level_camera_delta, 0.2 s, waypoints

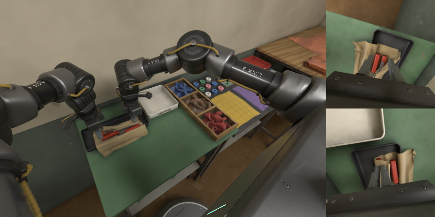R -120 580 455, 0 100 0, 57 0 -82, 5. L -257 549 352, 0 100 0, -58 0 82, 42. Base. Camera 615, 3 74 67, 100 -5 0

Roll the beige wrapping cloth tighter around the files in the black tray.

R500502500500500500502 L502517504500500499497
